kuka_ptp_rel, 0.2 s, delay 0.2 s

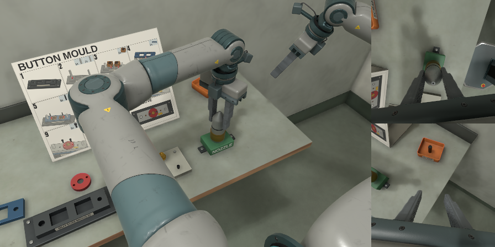R joints 62 55 -48 111 -108 89 20, 648 -320 178, 37 19 -91, 45 -89 0, 59. L joints 87 9 -90 91 -93 89 -166, 582 -57 110, 0 -1 -100, -93 -37 0, 41. Torso joints 682. Base. Camera 52 300 761, 63 -29 -72, -43 -90 -1

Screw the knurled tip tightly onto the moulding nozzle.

L: PTP_REL {A1 0.17, A2 -0.22, A3 -0.08, A4 -0.07, A5 0.01, A6 0.25, A7 -0.05}
L: GRIP(56.2)
